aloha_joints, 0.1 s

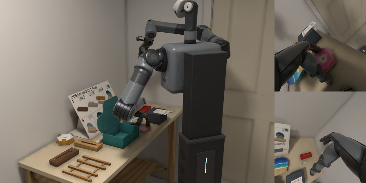R joints 100 34 -68 89 -112 88 -105, 531 100 433, 0 0 -100, 100 0 0, 96, tips 17 -13 122, 29 106 123, 6 107 125, -13 40 67. L joints -27 39 -25 125 39 -47 -34, 332 179 13, 5 0 -100, -55 83 -3, 96, tips 17 13 122, 29 -106 124, 6 -107 124, -13 -40 67. Torso joints 788. Base. Camera -1236 676 762, 92 -27 -29, -29 -96 -2
[-0.474, 0.684, -0.438, 2.185, 0.683, -0.818, -0.594, 1.00, 0.017, 0.013, 0.122, 0.029, -0.106, 0.124, 0.006, -0.107, 0.124, -0.013, -0.040, 0.067, 1.743, 0.597, -1.191, 1.545, -1.952, 1.543, -1.839, 1.00, 0.017, -0.013, 0.122, 0.029, 0.106, 0.123, 0.006, 0.107, 0.125, -0.013, 0.040, 0.067, 0.788, 0.000, 0.000, 0.000]

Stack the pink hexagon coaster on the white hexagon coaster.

[-0.468, 0.682, -0.441, 2.180, 0.679, -0.827, -0.588, 0.94, 0.017, 0.002, 0.125, 0.029, -0.104, 0.125, 0.006, -0.103, 0.125, -0.013, -0.040, 0.067, 1.744, 0.595, -1.191, 1.542, -1.952, 1.544, -1.841, 1.00, 0.017, -0.013, 0.122, 0.029, 0.106, 0.124, 0.006, 0.107, 0.125, -0.013, 0.040, 0.068, 0.788, 0.000, 0.000, 0.000]
